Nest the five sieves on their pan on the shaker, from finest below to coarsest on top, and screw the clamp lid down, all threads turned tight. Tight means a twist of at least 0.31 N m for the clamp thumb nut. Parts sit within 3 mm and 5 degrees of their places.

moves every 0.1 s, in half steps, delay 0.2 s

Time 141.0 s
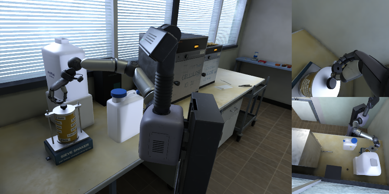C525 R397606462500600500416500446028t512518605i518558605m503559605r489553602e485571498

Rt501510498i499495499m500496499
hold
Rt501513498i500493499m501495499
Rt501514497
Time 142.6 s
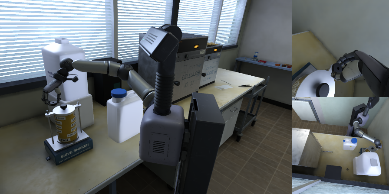C525 R388609460500600500429500429027t513520605i518559605m503559606r489553602e476574492

R477506492500484502500t500508498i500495499m500496498
Rt500506499i500496500m501496499
Rt500507499
Rt500509498i500495499
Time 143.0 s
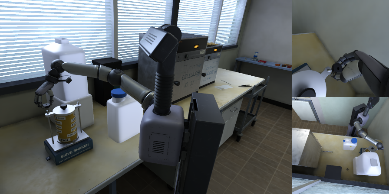C525 R381611458500600500441500419027t513519604i518558605m503559605r489553602e465579483

Rt500508499i500496499
Rt500506499i499497499m500497499
Rt500505499i499498499
R503496496t500504499
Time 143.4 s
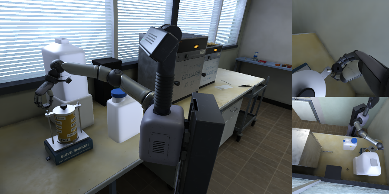C525 R380611458500600500441500419028t513518605i518558606m504559605r489553602e465580482

Rt500505499
Rt500509498i500496499
R503498496t501514497i500494499m500496499
Rt501518496i500491498m500494498
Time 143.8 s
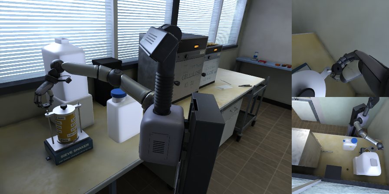C525 R381611458500600500441500419028t513518605i517558605m503559605r489553602e465579482

Rt501517496
Rt501514497
R503500496t500511498i499493499
R503510496t500510498i499494499m500495498
R505518497t500508499i500495499m500496499
